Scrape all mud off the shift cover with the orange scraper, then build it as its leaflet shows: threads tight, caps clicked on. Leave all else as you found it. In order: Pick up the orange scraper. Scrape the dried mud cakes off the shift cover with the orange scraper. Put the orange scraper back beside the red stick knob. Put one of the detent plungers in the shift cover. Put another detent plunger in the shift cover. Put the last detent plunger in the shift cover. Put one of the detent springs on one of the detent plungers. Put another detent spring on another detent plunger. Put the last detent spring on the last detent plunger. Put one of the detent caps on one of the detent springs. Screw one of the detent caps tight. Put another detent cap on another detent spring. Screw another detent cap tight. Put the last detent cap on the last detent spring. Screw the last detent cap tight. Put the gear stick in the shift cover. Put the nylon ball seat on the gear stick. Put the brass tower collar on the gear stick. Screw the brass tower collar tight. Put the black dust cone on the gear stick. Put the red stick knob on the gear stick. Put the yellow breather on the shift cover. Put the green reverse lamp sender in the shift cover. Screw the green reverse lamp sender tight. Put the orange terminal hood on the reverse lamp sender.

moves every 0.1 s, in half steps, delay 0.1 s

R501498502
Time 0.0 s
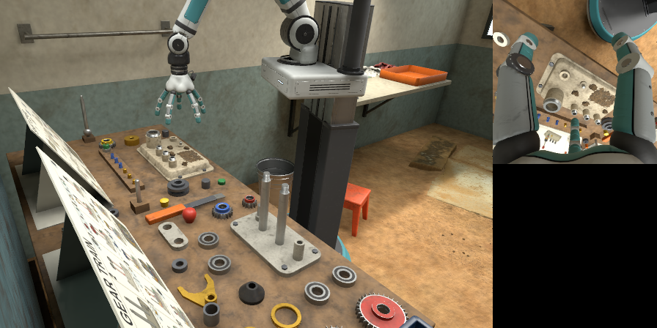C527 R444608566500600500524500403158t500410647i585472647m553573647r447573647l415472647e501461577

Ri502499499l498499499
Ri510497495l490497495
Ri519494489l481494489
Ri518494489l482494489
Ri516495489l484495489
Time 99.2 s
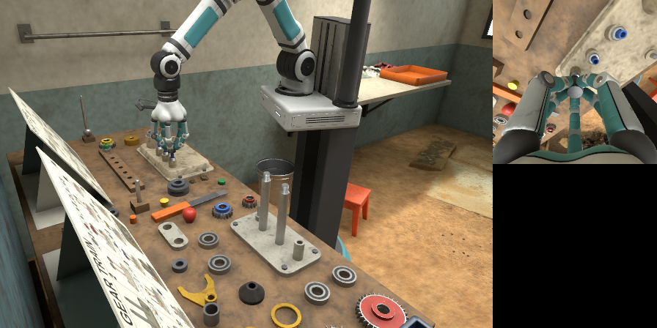C527 R445615509501600500593499538020t500482646i517494646m511515646r489514646l482495646e509489557

hold
R501506504
R501516504
R501520504
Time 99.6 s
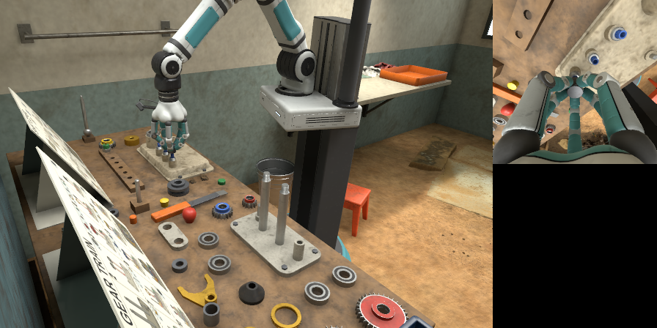C527 R445616510500600500593500538020t500482646i517494646m511515646r489514646l483494646e509489557

R503518501
R503516501
R501514502
hold
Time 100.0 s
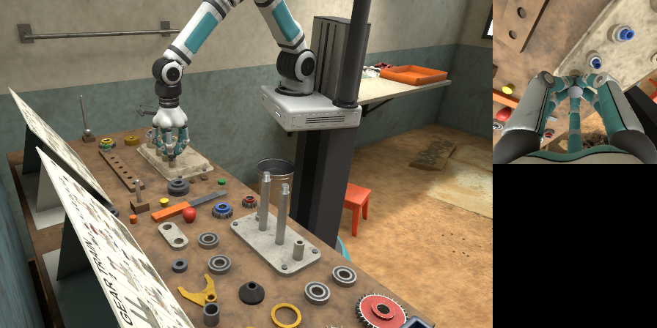C527 R445620510500600500593500538020t500482646i517494646m511515646r489514646l483494646e507491555

Ri480509487m489481487r512482487l520506488
hold
hold
R501498504500544500500
R501498504500588500500
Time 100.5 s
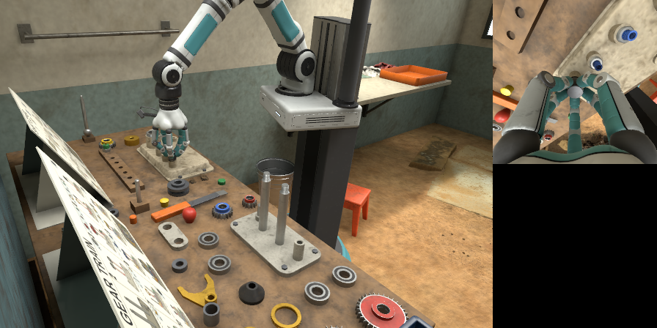C527 R445621510500600500593500538020t500482646i517494646m511515646r489514646l483495646e507491555

R501498502500602500500
R501498504498604501500
R501498504498604501500
R501498504500604500500
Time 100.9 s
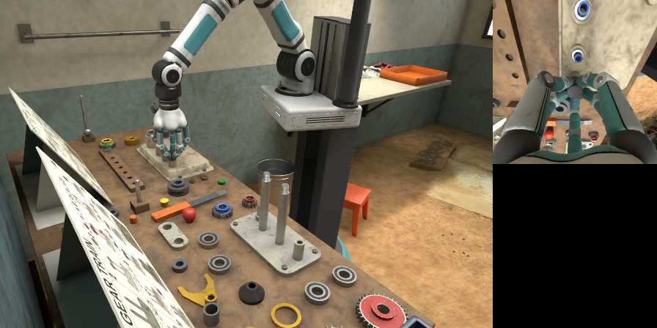C527 R445621510500600500594500467020t500482646i517494646m511515646r489514646l482495646e507491555

R501498502500604500500
R501496502500602500500
R501496504500602500500
R501496504500604500500l520504488
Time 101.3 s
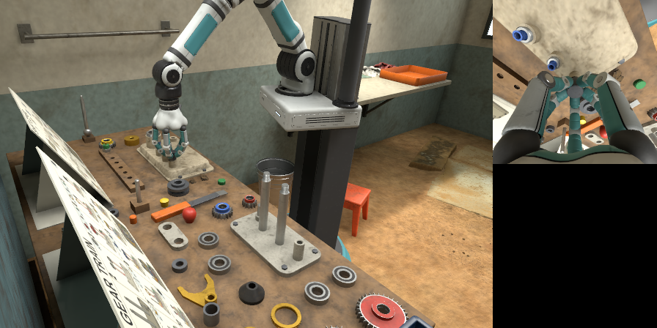C527 R445621510500600500543500410020t500482646i517494646m511515646r489514646l482495646e507491555

R501496504500604500500
R501496504500604500500
R501496504498604501500
R501496504498604501500
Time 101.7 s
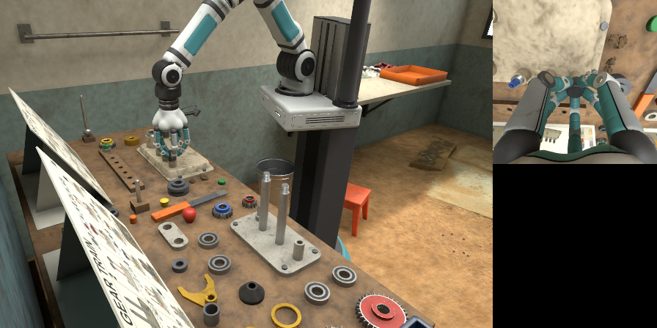C527 R445622510500600500465500406020t500482646i517494646m511515646r489514646l483494646e507492555

R501496502500604500500
R501496502500604500500
R501494502500602500500
R501494502498602501500
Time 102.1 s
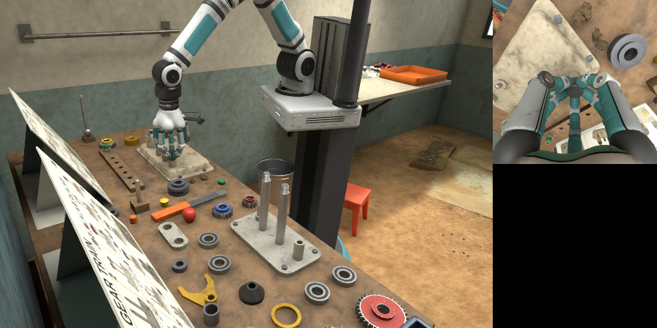C527 R445622510500600500413500450020t500482646i518494646m511515646r489514646l483494646e507492555

R501494502498604501500
R501494502500604500500
R501494502500604500500
R501494502498604501500
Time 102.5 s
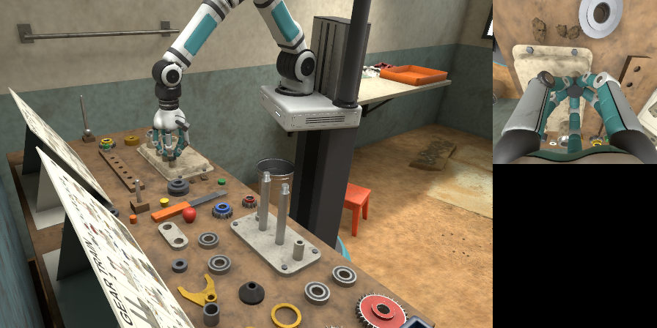C527 R445622510500600500404500527020t500482646i518494646m511515646r489514646l483494646e507492555

R501494502498604501500
R501494502500604500500
R501494502500604500500
R501494502500602500500i480510487m490481488r511482487l520505488
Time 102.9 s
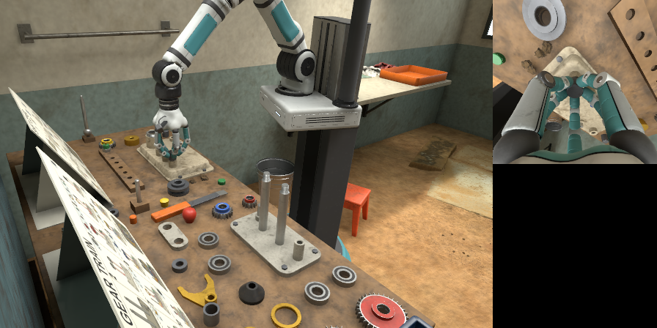C527 R445622510500600500461500592020t500482646i517494646m511515646r489514646l483494646e507492555

R501494502500602500500
R501494502500604500500
R501494502500604500500t500514492i481509488m490482488r511483488l519505488
R501494502500576500500t500507497i491505495m495491495r505491495l510503495
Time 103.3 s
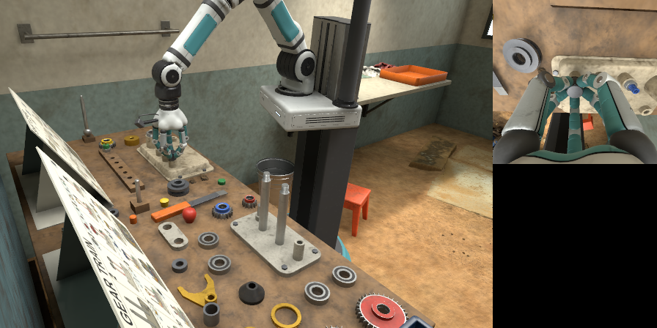C527 R445622510500600500537500593020t500482646i518494646m511515646r489514646l483494646e507492555

R501494502501534502500t500499500i499500500m500499500r500499500l500500501
R501490504i501500500m501500500r499500500l499500500
R501486504m501500500r500500499
R501488502500472500500t500500499i501500499m500500499r500500499l500500499
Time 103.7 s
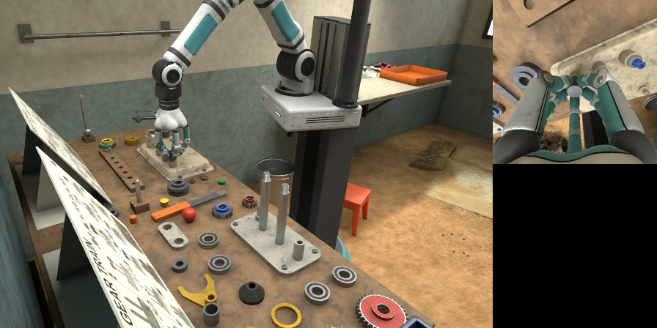C527 R445621510500600500567500574024t500480646i519493647m512516647r488516647l481494647e507491555

R501492502500430500500t500499499i501500499m500501499r500501499l500499499
R501496504499406498500t500494500i505498500m503505499r498504499l496498499
R501500504499400498500m504506500r497506500l495498500
R503500501500398500500m503504501r497505501
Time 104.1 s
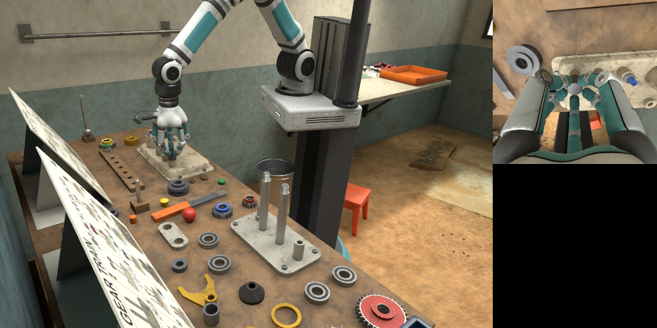C527 R445619510500600500529500596027t500478646i520493646m513517646r487517646l480493646e508491556

R503498501500398500500i503499501r498502501
R503498503500398500500
R501498504500398500500
R501498502500398500500
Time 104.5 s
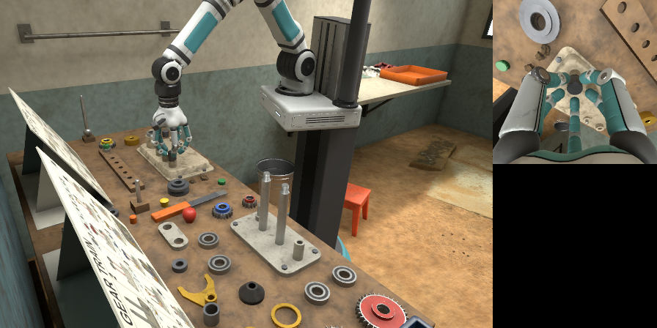C527 R445620510500600500453500588037t500474646i525492647m516521647r484521647l476492646e508491556

R501498502500398500500
R501498502500400500500
R501498502500400500500
R501498502500398500500
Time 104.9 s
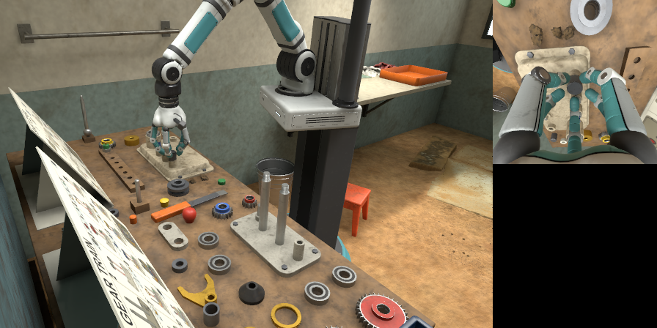C527 R445620510500600500405500530036t500474646i525492647m516521647r484521647l475492646e508491556

R503498503500398500500
R503498503500398500500
R501498502500398500500
R501498502500398500500
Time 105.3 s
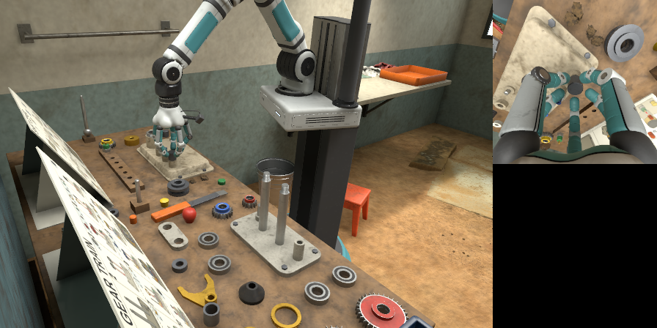C527 R445620510500600500411500454036t500474646i525492647m516521647r484521647l475492646e508491556

R501498502500398500500
R501498502500400500500
R501498502500400500500
R503498503500398500500
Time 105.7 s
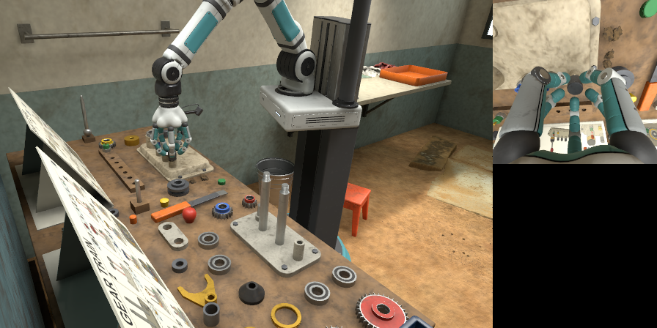C527 R445620510500600500469500405036t500474646i525492647m516521647r484521647l475492646e508491556

R503498503500398500500
R501498502500398500500
R501498502500398500500
R501500502500418500500t500502501i497501500m498497500r503497500l502501501
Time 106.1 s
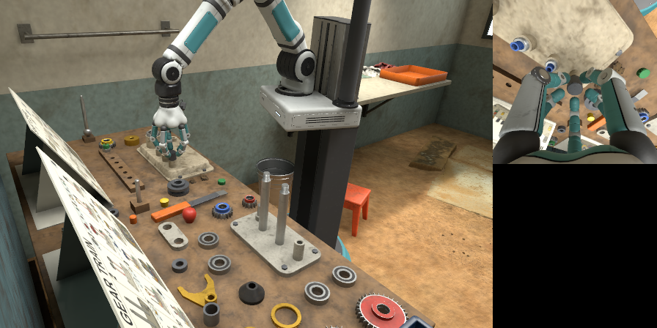C527 R445620510500600500545500411036t500474646i525492647m516521647r484521647l475492646e508491556

R501504502500460500500t500506501i495502500m496495500r504496500l505502501
R501506502500490500500t500509500r504495499l509503500
R503504501t500506499i494502499m496495499r504495499l506502499
Rt500505499i494502499m497495499r503495499l506502499
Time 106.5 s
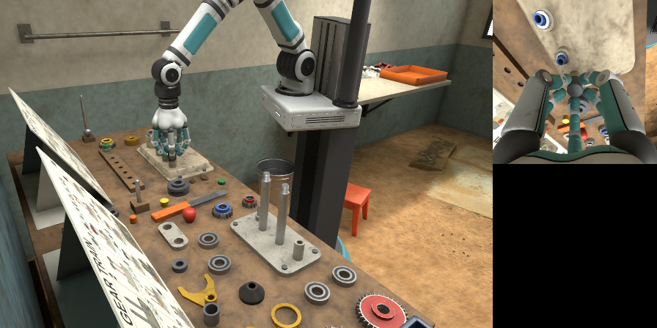C527 R445621510500600500575500434027t500479647i522493647m513518647r487518647l479493647e507491555

Rt500503499i497501499m498497498r502498499l504502498
Rt500509496i490503495m493491494r506492495l512504494
R501498504500520500500t500513493i485505491m490486491r510487491l517506490
R501498504500560500500m490487491r509488491
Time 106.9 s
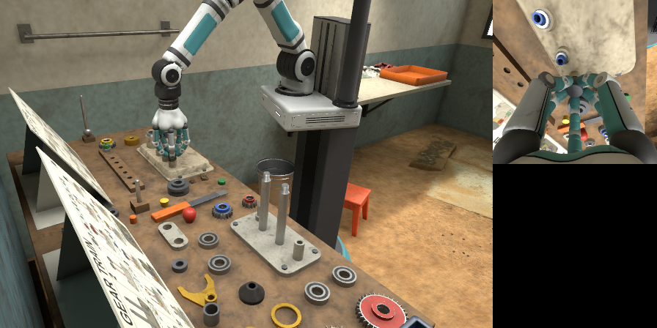C527 R445621510500600500573500432022t500481647i518494646m511516646r489516646l482494647e507492555

R503496501500590500500t500511494r508487492
R503496501500600500500t500512493i485505491m489486490r509486490l517505489
R501496502500602500500t500514492i483507489m488484488r510484489l520506488
R501496502500602500500t500515491i481507488m487482487r511482487l522507486
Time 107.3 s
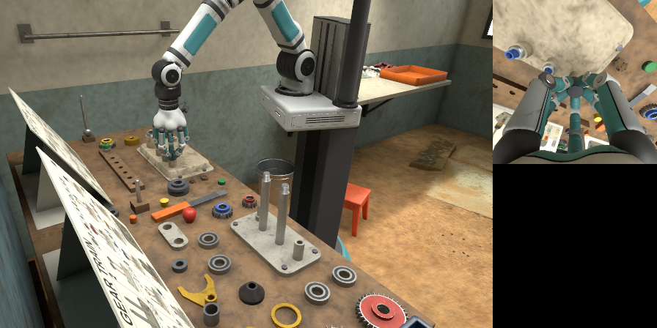C527 R445621510500600500515500401021t500482646i517494646m511515646r489515646l483494646e507492555

R503496501498602501500
R501496502498602501500t500515491l521507487
R501496502500602500500
R501496502500602500500
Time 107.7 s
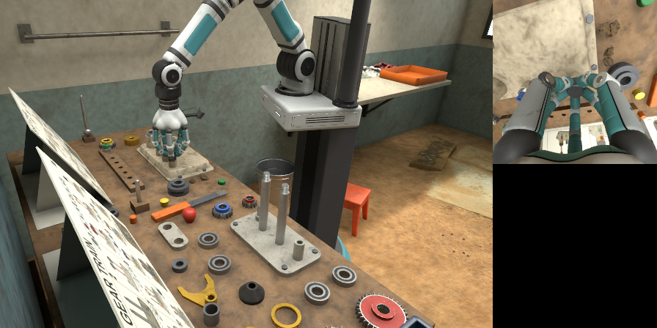C527 R445622510500600500449500414020t500483646i517494646m511515646r490515646l483494646e507491555

R501496502500602500500
R501496502500602500500
R501496502500602500500
R501496502498602501500
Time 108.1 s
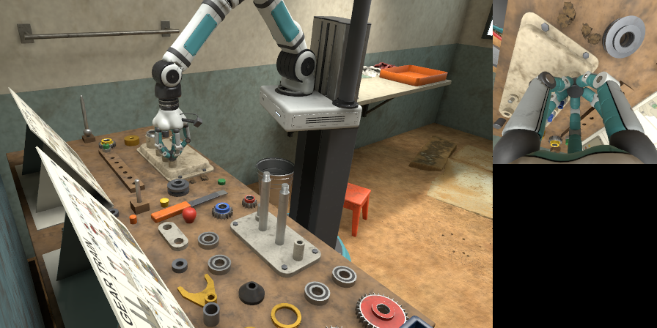C527 R445622510500600500401500484020t500482646i517494646m511515646r490515646l483494646e507492555

R501496502498602501500
R501496502500600500500
R501496502500600500500i482508488m486483487r510482488
R501496502500602500500
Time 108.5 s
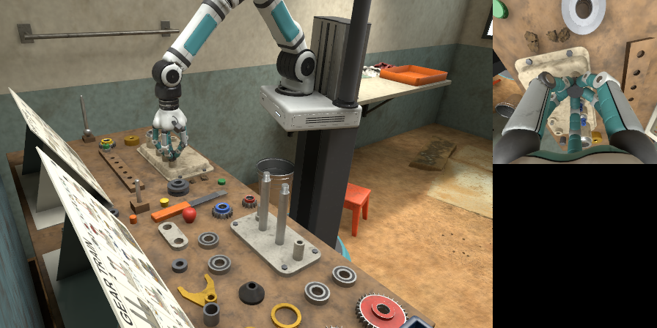C527 R445622510500600500418500558020t500482646i517494646m511515646r490515646l483494646e507492555

R501496502500602500500
R501496504500602500500
R501496504500602500500
R501496504500602500500
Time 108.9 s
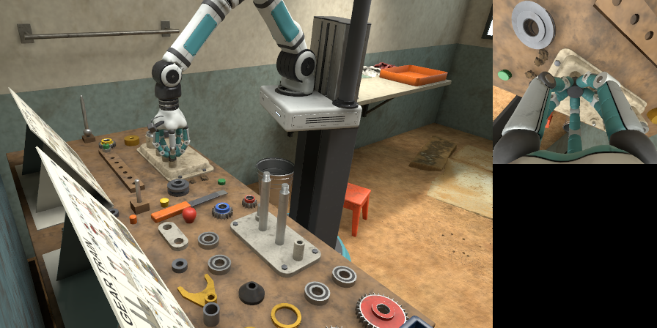C527 R445622509500600500483500598020t500482646i517494646m511515646r489515646l483494646e507492555

R501496504500602500500
R501496504500602500500
R501496504500588500500t500510494i488505493m491488492r507488492l514505492
R501496504500550500500t500502499i497501499m498497499r502497499l504501499
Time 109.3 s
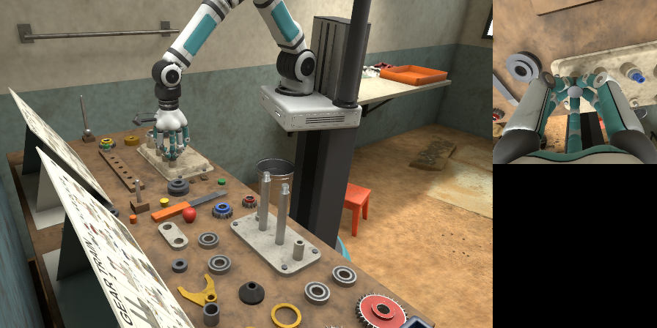C527 R445622509500600500556500583020t500482646i517494645m511515646r489515646l483494646e507492555

R501494504t500499500i501500500m500501500r500501500l499500500
R501488504m500501500
R501486502501486502500t500500499i501500499m500501499r500500499l500500499
R501490502501448502500t500500499m501501499r500500499l500500499
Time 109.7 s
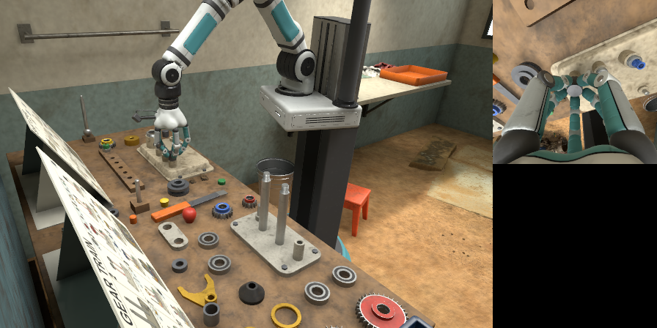C527 R445621510500600500566500575025t500480647i519493646m512517647r488517647l480493647e507491556

R503496501500414500500t500497499i503499500m503503499r498502499l498499499
R503498501500400500500t500493500i506498501m504504500r496505500l494499499
R501498504500398500500m503504501l494499500
R501498504500398500500t500496501r498503501
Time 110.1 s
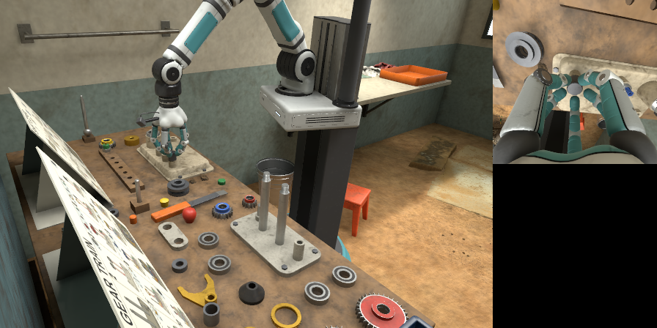C527 R445620510500600500507500600032t500476646i522492646m514520646r486519646l478492646e508491556

R501498502500400500500l498500501
R501498502500400500500
R503498501500398500500
R503498501500398500500
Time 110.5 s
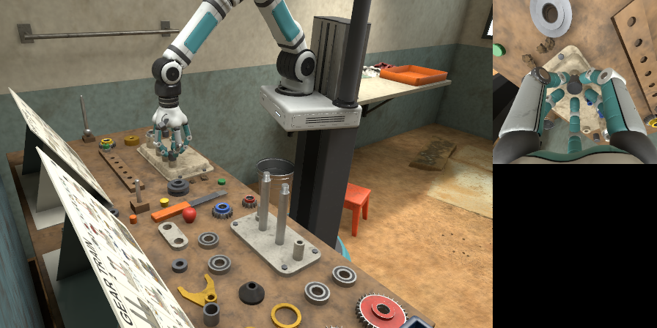C527 R445620510500600500435500576037t500473647i525492646m515521646r484521647l474492647e508491556

R501498502500398500500
R501498502500398500500
R501498504500398500500
R501498504500400500500
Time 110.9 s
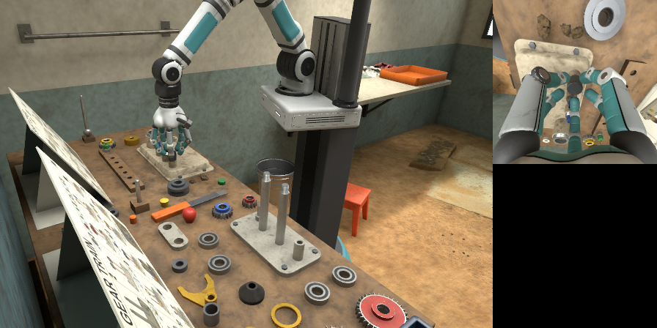C527 R445620510500600500400500508037t500473647i525492646m515521647r484521647l474492647e508491556

R501498502500400500500
R501498502500398500500
R501498502500398500500
R503498501500398500500
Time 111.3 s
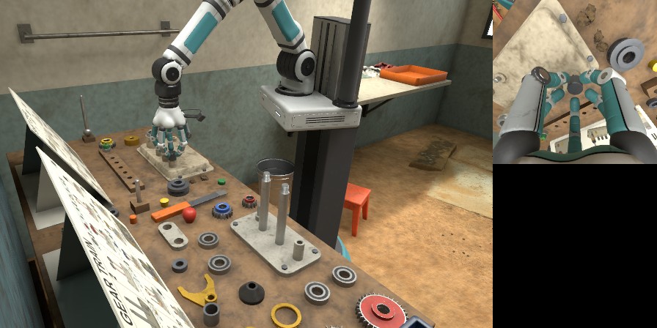C527 R445620510500600500423500436037t500473647i525492646m515521647r484521647l474492647e508491556

R503498501500398500500
R501498502500398500500
R501498502500400500500
R501498504500400500500
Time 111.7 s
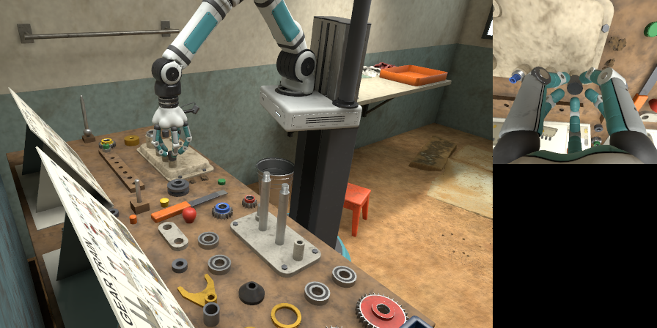C527 R445620510500600500490500400037t500473647i525492646m515521647r484521647l474492647e507491556

R501498504500398500500
R501498502500398500500
R503498501500406500500t500502500i499501500m499499500r501499500l502501500
R503502501498442501500t500506500i496502500m497496500r503496500l506502500
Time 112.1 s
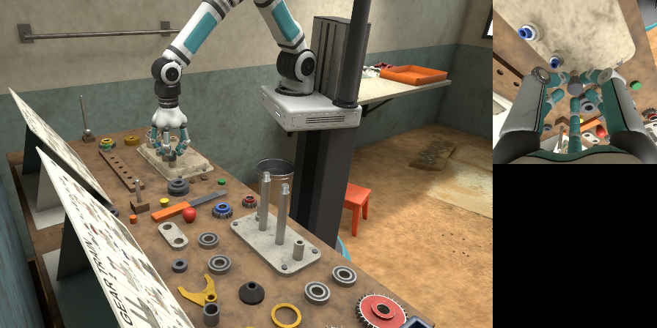C527 R445620510500600500562500422037t500473647i525492646m515521647r484521647l475492647e507491556

R501508502498480501500t500509500i492503500m495493500r505493500
Rt500505500i496501500m497496500r503496500l506502500
Rt500505500i495502500m497495500r503496500l506502500
Rt500503498i497501498m498497498r502497498l504501498
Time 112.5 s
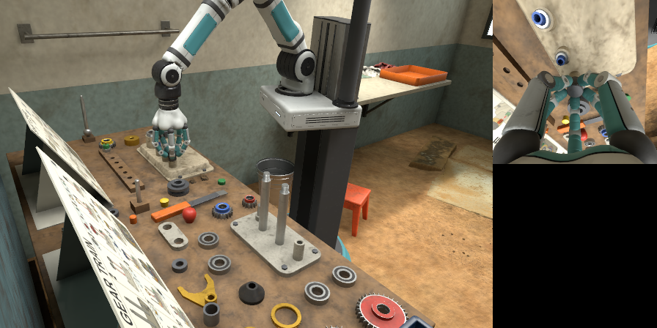C527 R445622510500600500575500434024t500480647i520494647m512517647r488517647l480494647e507492555

Rt500507496i490503495m494491494r506492495l509503494
R503498503500506500500t500511493i485505491m490486490r509487491l514505490
R501498502500542500500t500511494r509487491l515505491
R501496502500582500500r509488492
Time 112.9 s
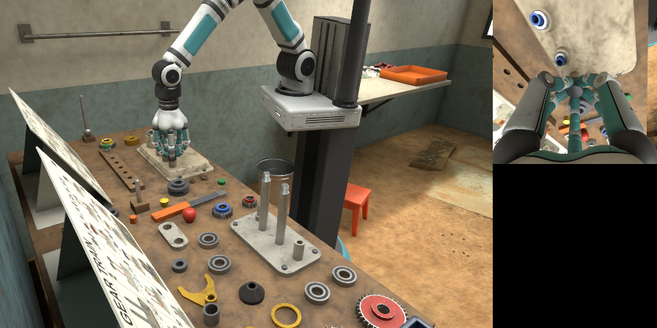C527 R445622510500600500570500429021t500482646i518494646m511515646r489515646l482494646e507492555

R503496501500600500500t500511495i486506492m490486491r509487492
R501496502500602500500t500513493i483506490m489485489r510485490l517505490
R501496502500602500500t500514492i481507489m487483488r511483489l519506489
R501496502500602500500t500515492i481508488m487482487r511482488l519506488
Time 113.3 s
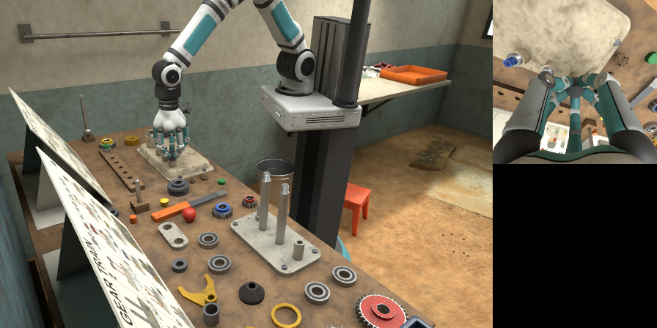C527 R445622510500600500503500400020t500482646i517494646m511515646r490515646l483494645e507492555

R501496502500602500500
R501496502500602500500
R501496502498602501500
R501496502498602501500
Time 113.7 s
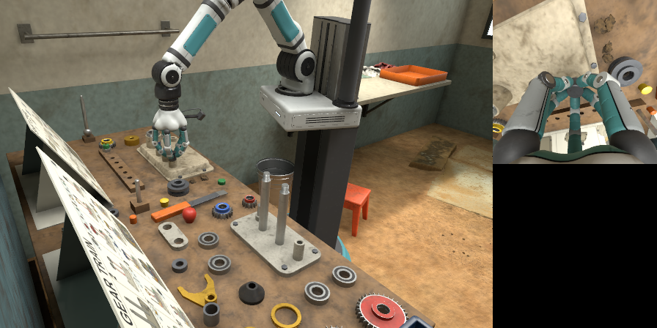C527 R445622510500600500432500427020t500482646i517494646m511515646r489515646l483494645e507492555

R501496502500602500500
R501496502500600500500
R501496502500600500500
R501496502500602500500
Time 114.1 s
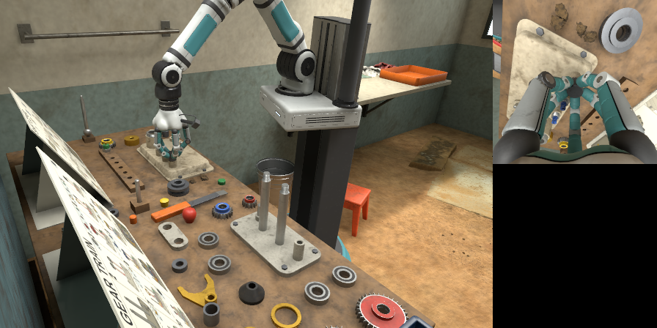C527 R445622510500600500400500495020t500482646i517494646m511515646r489515646l483494645e507492555

R501496502500602500500
R501496502500602500500
R501496502501602502500
R501496504501602502500
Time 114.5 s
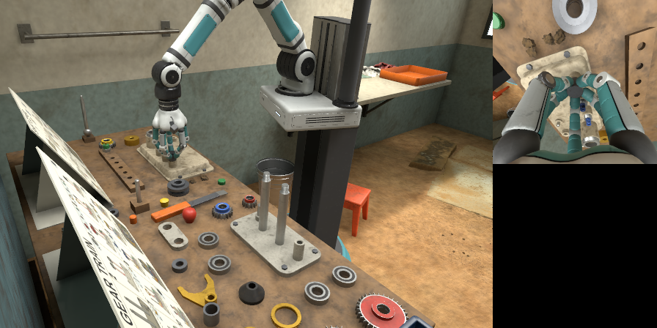C527 R445622510500600500426500567020t500482646i517494646m511515646r489515646l483494645e507492555

R501496504498602501500
R501496504498602501500t500515491i481509488l518507489
R501496504500602500500
R501496502500602500500
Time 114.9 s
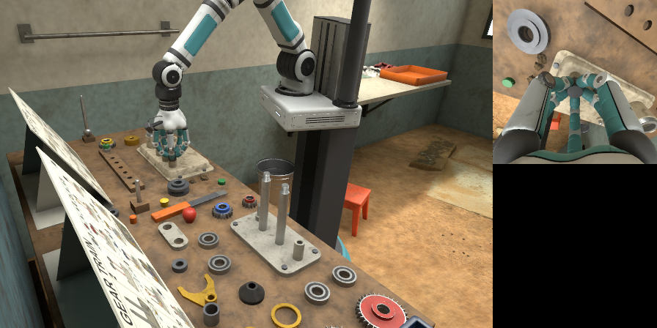C527 R445622510500600500494500600020t500482646i517494646m511515646r489515646l483494645e507492555

R501496504500602500500
R501496504500598500500t500513493i484507490m489484489r510485490l516506491
R501496504500566500500t500505497i493503496m495493496r504493496l507503496
R501494504500526500500t500499500i501500500m501500500r501500500l500500499
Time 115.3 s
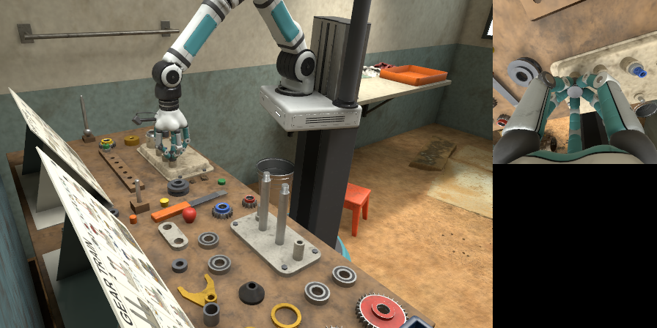C527 R445622510500600500562500578020t500482646i517494646m511515646r489515646l482494646e507492555

R501490504r500501500l499500500
R501486502500498500500i501500500m501501500r500501500
R501488502500464500500t500500499r500500499l500500499
R503494501500424500500t500499499i502500499m501502499r499501499l499500499
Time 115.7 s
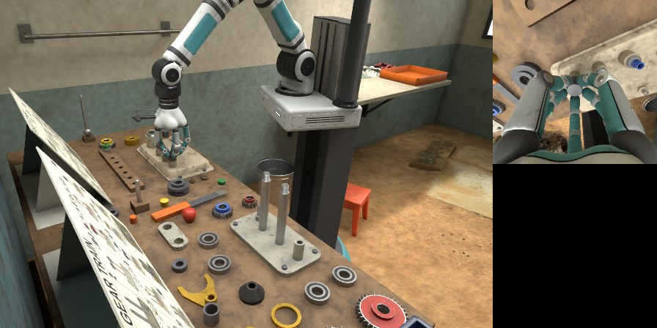C527 R445620510500600500564500577025t500480647i519493646m512517646r488517647l480493646e507491556

R503498501500404500500t500494500i505499500m503504500r497504499l495498500
R501498502500398500500t500493500r497505500l494498500
R501498504500398500500t500495501i504499501l496499501
R501498504500398500500i503499501r499502501
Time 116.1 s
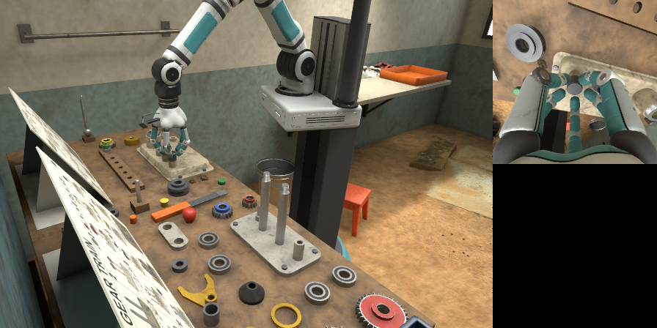C527 R445620510500600500496500600034t500474646i523493646m514520646r485520646l476492646e507491556

R501498502500398500500m501501501
R501498502500398500500m501501500
R503498501500398500500
R503498501498400501500
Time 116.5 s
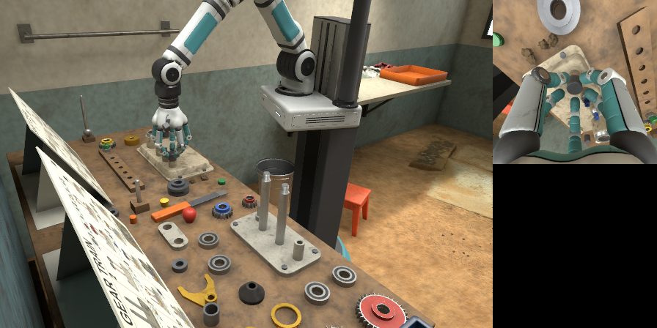C527 R445620510500600500434500575036t500473647i525492647m515521647r485522646l475492646e507491556

R501498502498400501500
R501498504500398500500
R501498504502398499500
R501498502500398500500
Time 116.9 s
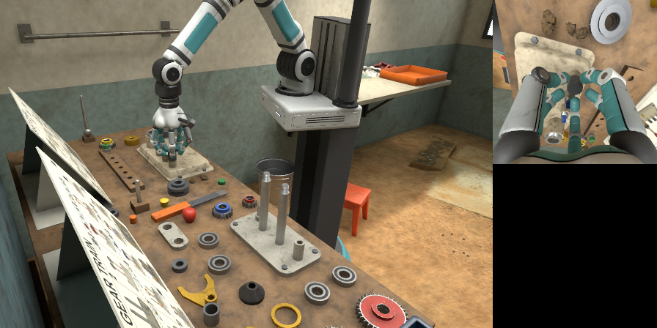C527 R445620510500600500400500497037t500473647i525492647m516521646r485522647l475492646e508491556

R501498502500398500500
R501498502500398500500
R503498501500398500500
R503498501500400500500
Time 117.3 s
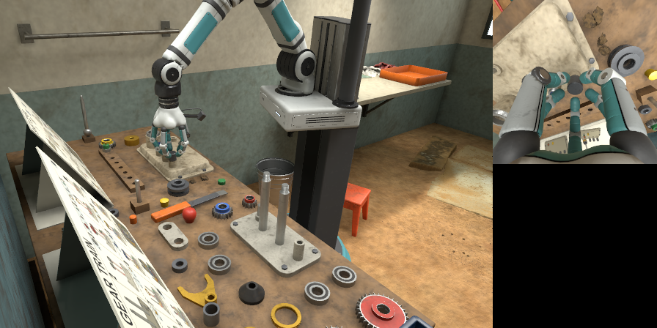C527 R445620510500600500425500434037t500473647i525492647m516521646r485522647l475492646e507491556

R501496502500400500500
R501498502500398500500
R501498504500398500500
R501498504500398500500
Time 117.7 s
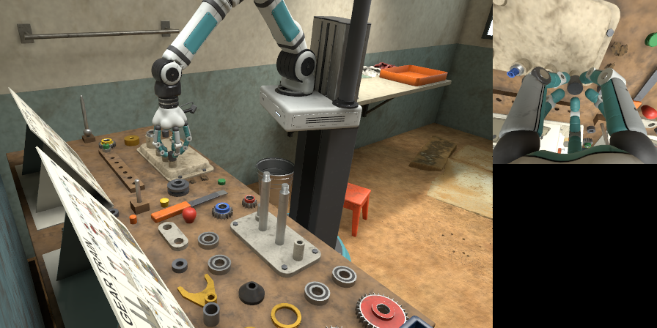C527 R445620510500600500502500400037t500473647i525492647m516521646r485522647l475492646e507491556

R501498502500398500500
R503498501500400500500t500501500
R503500501498426501500t500504500i496501500m498497500r502497500l503501500
R501506502498466501500t500508500i493502500m496494500r504494500l506502500
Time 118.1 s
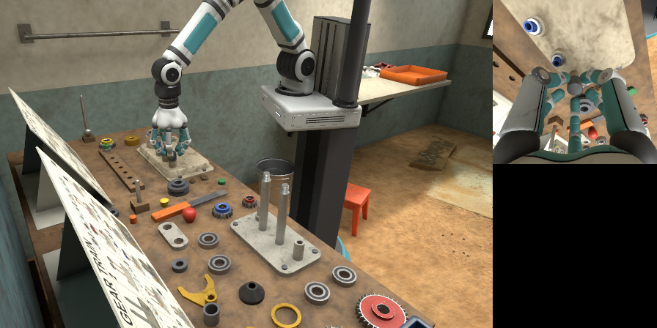C527 R445620510500600500569500428036t500474647i525492647m516521646r485522647l475492646e507491555

R501508504t500505500i495501500m494492500r506492500l509503500
Rt500506500i495502500m497496500r503496500l505501500
Rt500504500i495502500m497496500r503496500l505502500
Rt500504498i494502497m496495497r503495497l505502497
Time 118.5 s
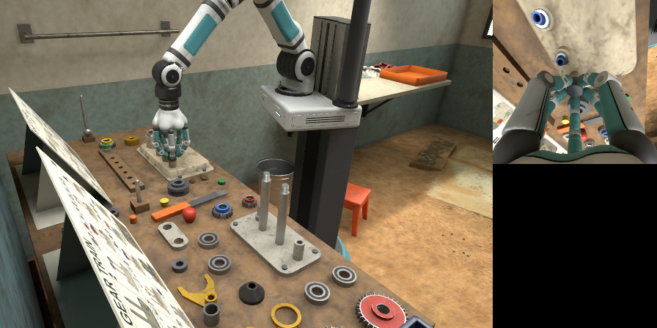C527 R445622510500600500575500434024t500480647i520494647m512516647r489516647l481494647e507492555

Rt500510494i487504492m491488491r509487491l514505491
R501498502500528500500t500511493i485505491m490486490r510486490l516505490
R501498502500570500500t500512494i485505491m490486490r511485490l517506490
R501496502500594500500t500517490i478508485m485480484r514479484l523508485
